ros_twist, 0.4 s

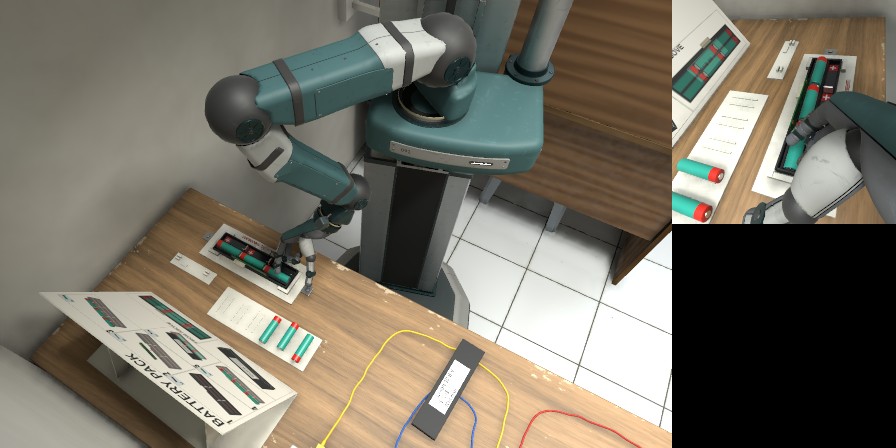R 284 -229 864, 74 1 -67, -28 -91 -31, 52, tips 15 2 125, 11 94 125, 7 44 74. Base. Camera 756 -7 1832, -54 -14 -83, -22 98 -2

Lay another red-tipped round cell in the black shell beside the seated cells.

twist: {linear: {x: 0.066, y: -0.022, z: 0.027}, angular: {x: 0.96, y: 0.25, z: -0.58}}
gripper: {position: 0.051}
thumb: {thumb_x: 0.000, thumb_y: 0.000, thumb_z: 0.000}
index: {index_x: 0.013, index_y: -0.005, index_z: 0.003}
middle: {middle_x: 0.000, middle_y: 0.000, middle_z: 0.000}
cmd_vel: {linear: {x: 0.000, y: 0.000}, angular: {z: 0.000}}
